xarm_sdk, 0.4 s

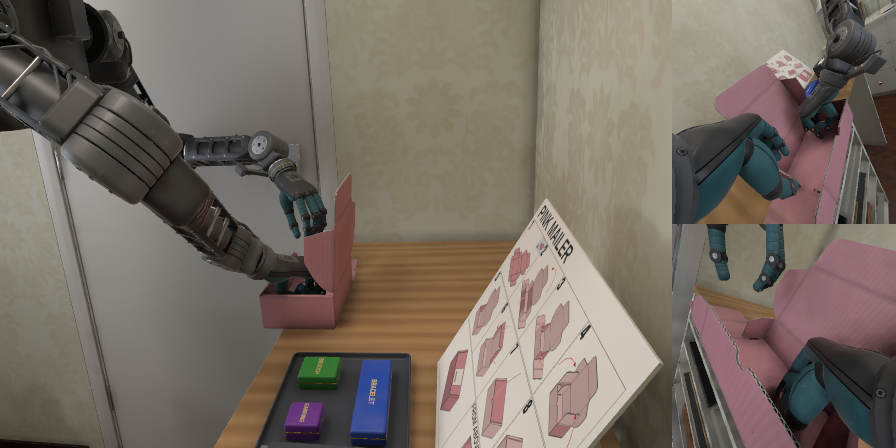R 460 2 835, 20 18 -96, 89 38 26, 0, tips 21 44 81, 17 47 124, 6 44 75, -10 40 66. L 451 151 936, 12 -19 -97, -56 79 -23, 36, tips 15 -22 124, 21 -73 126, 4 -74 125, -12 -74 122. Base. Camera 535 -976 1283, -1 96 -28, 100 -1 -7
right.set_servo_cartesian([460.4, 2.2, 834.6, 165.2, -4.8, 114.4])
right.set_gripper_position(0)
right.move_thumb(21.2, 44.0, 80.6)
right.move_index(17.4, 46.9, 124.1)
right.move_middle(5.7, 43.6, 74.8)
right.move_ring(-10.2, 39.9, 65.9)
left.set_servo_cartesian([450.7, 151.1, 936.0, -167.0, -0.8, -144.8])
left.set_gripper_position(323)
left.move_thumb(15.4, -21.7, 124.4)
left.move_index(21.2, -72.8, 125.7)
left.move_middle(4.2, -73.6, 125.4)
left.move_ring(-12.4, -74.2, 121.9)
base.move(0.0, 0.0, 0.0)

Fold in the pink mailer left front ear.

right.set_servo_cartesian([457.5, 1.1, 822.3, 166.0, -4.6, 114.2])
right.move_thumb(21.7, 44.8, 81.2)
right.move_index(15.4, 57.2, 127.1)
right.move_middle(5.7, 43.5, 74.7)
right.move_ring(-10.2, 39.8, 66.4)
left.set_servo_cartesian([437.4, 172.0, 936.4, -164.8, -1.3, -127.7])
left.set_gripper_position(367)
left.move_thumb(15.4, -18.0, 124.5)
left.move_index(21.2, -74.2, 125.6)
left.move_middle(4.2, -75.1, 125.5)
left.move_ring(-12.4, -76.2, 121.9)
base.move(0.1, 0.0, 0.0)
